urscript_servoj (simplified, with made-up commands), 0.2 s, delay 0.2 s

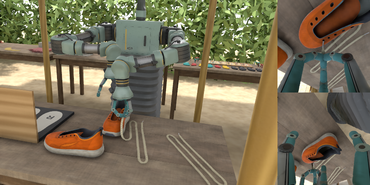R joints 81 26 -94 128 107 -104 28, 367 -59 129, 6 6 -100, -30 95 4, 142, tips 0 -82 147, 71 41 147, -71 41 146. L joints 84 14 -101 84 108 -96 97, 537 50 85, 7 9 -99, -99 8 -7, 0, tips 0 6 135, 7 -4 135, -5 -4 134. Torso joints 396. Base. Camera 1478 313 535, -93 -19 -32, -22 97 5
right: servoj([1.4159, 0.4573, -1.6386, 2.2350, 1.8682, -1.8172, 0.4814])
right: rq_move(0)
right: set_thumb([0.000, -0.082, 0.147])
right: set_index([0.071, 0.041, 0.147])
right: set_middle([-0.071, 0.041, 0.146])
left: servoj([1.4662, 0.2401, -1.7712, 1.4646, 1.8931, -1.6766, 1.6943])
left: rq_move(255)
left: set_thumb([0.000, 0.006, 0.135])
left: set_index([0.007, -0.004, 0.135])
left: set_middle([-0.005, -0.004, 0.134])
set_torso([0.396])
set_base([0.000, 0.000, 0.0000])

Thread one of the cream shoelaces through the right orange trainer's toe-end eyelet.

right: set_middle([-0.072, 0.041, 0.146])
left: servoj([1.4571, 0.2339, -1.7755, 1.4687, 1.8816, -1.6698, 1.7047])
left: set_thumb([0.000, -0.002, 0.129])
left: set_index([-0.003, 0.001, 0.128])
left: set_middle([0.002, 0.001, 0.128])
set_base([0.000, 0.000, 0.0002])
